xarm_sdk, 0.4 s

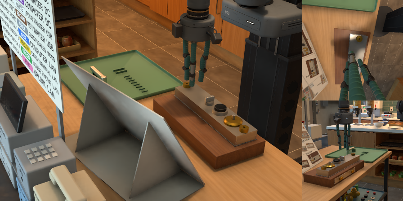R 497 242 964, 1 0 -100, -69 -72 -1, 35. Camera 1228 1229 1567, -44 -75 -49, -86 50 1
arm.set_servo_cartesian([496.5, 241.8, 963.9, -179.5, -0.1, -43.9])
arm.set_gripper_position(231)

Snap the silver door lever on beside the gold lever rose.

arm.set_servo_cartesian([537.1, 153.6, 965.3, -179.6, -0.3, -63.5])
